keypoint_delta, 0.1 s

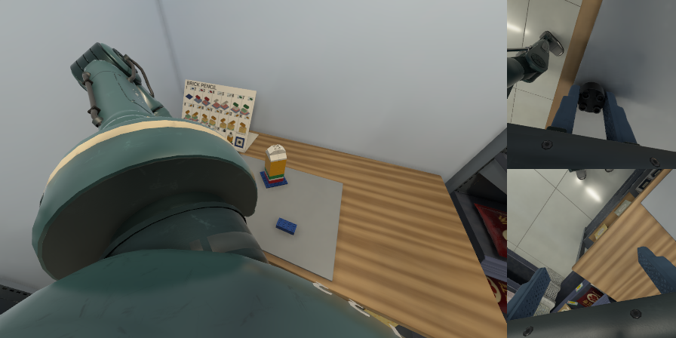R 326 186 -14, 0 100 0, -50 0 87, 110. L -95 542 313, -1 100 0, 28 0 96, 30. Base. Head 60 43. Camera 573, 0 69 73, 100 0 0

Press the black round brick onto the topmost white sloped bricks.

R500500500 L506474508491500472509501529 B500500500 E499500
